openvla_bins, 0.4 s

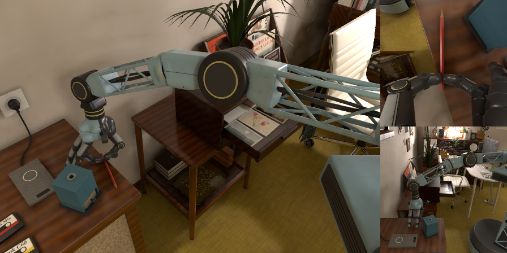R -302 117 1047, 0 86 50, -90 22 -39, 1, tips 0 -16 157, 30 107 170, 0 8 159, -30 110 168. Camera 1571, 0 -72 -69

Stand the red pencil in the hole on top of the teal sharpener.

128 121 120 128 129 130 0 128 128 128 128 125 129 128 128 128 128 126 129
